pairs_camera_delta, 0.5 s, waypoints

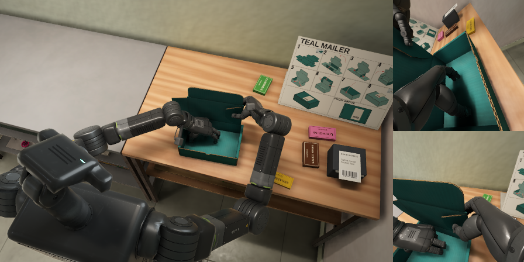R 145 -71 1207, -62 24 74, 21 -86 46, 3, tips 15 33 122, 22 51 123, 6 51 123, -10 40 62, -21 40 56. L 30 38 1316, 6 48 88, -100 5 4, 83, tips 15 4 124, 24 -93 125, 7 -95 125, -10 -40 66, -21 -39 59. Base. Camera 1969, -4 -48 -88

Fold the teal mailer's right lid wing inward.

R: position x=+3 y=+0 z=+0 rotation rx=+0.0 ry=+0.0 rz=+0.1 grip=-3 thumb thumb_x=-1 thumb_y=+16 thumb_z=-4 index index_x=+0 index_y=-10 index_z=-2 middle middle_x=+0 middle_y=-12 middle_z=-3 ring ring_x=+0 ring_y=+1 ring_z=-4 little little_x=+0 little_y=+1 little_z=-3 | L: position x=-4 y=+7 z=+13 rotation rx=-0.3 ry=-0.6 rz=+0.2 grip=-1 thumb thumb_x=+0 thumb_y=+0 thumb_z=-1 index index_x=+0 index_y=+0 index_z=+0 middle middle_x=-1 middle_y=-2 middle_z=+1 ring ring_x=-1 ring_y=+0 ring_z=+0 little little_x=+0 little_y=+0 little_z=+0
